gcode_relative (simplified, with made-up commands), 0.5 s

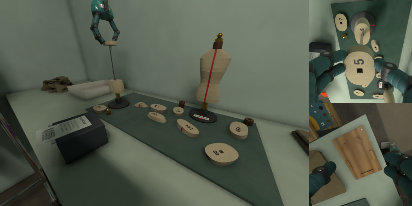R 363 -398 1091, 0 0 -100, -100 8 0, 72, tips 0 -46 146, 12 44 146, -12 44 146. L 340 640 1128, -1 -15 -99, 98 17 -4, 40, tips 0 28 145, 12 -27 146, -12 -30 147. Base. Head 52 24. Camera 165 72 1056, 57 72 -40, 78 -62 0

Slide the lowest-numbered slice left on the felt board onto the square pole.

T1 G91 G1 X0.0 Y0.0 Z0.0 A0.0 B0.0 C0.0 S72.7
T2 G91 G1 X0.4 Y0.9 Z-48.9 A-2.7 B2.2 C-0.1 S24.7
